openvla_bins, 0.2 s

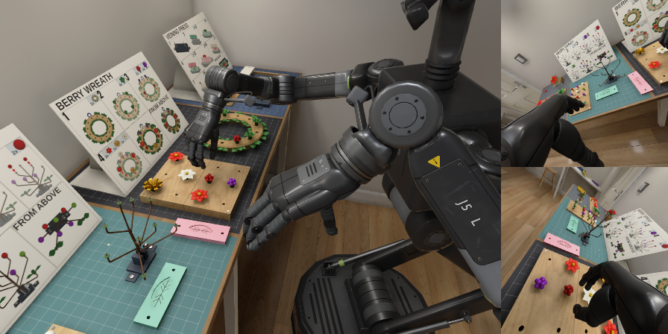R -124 -22 923, -2 80 61, -54 50 -68, 34, tips 15 22 124, 24 72 126, 7 71 125, -10 40 66, -21 40 59. L 61 91 481, -2 80 61, 100 -1 4, 96, tips 15 12 123, 21 -106 124, 4 -106 125, -13 -107 122, -28 -104 102. Base. Camera 633, 2 -80 -61

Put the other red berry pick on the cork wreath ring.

131 146 124 129 123 125 91 128 128 128 128 128 128 128 128 128 128 128 128 128 128 128 128 128 128 128 128 128 255 128 128 128 128 128 128 128 128 128 128 128 128 128 128 128 128 128 128
